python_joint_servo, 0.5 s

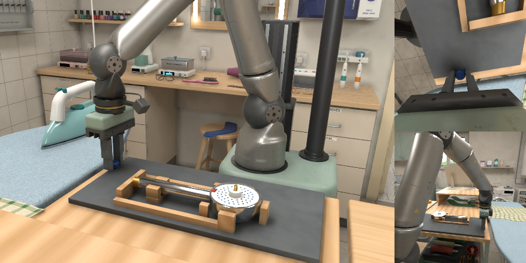R joints 50 15 12 115 -4 49 -120, 373 -279 908, 1 0 -100, 99 -11 1, 25. Torso joints 428. Camera 1005 137 1240, -89 -31 -33, -33 94 2
arm.servo_j([0.875, 0.267, 0.201, 2.013, -0.065, 0.864, -2.096])
arm.gripper.move(0.025)
torso.move(0.428)

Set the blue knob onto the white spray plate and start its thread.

arm.servo_j([0.887, 0.203, 0.221, 1.964, -0.050, 0.976, -2.194])
arm.gripper.move(0.015)
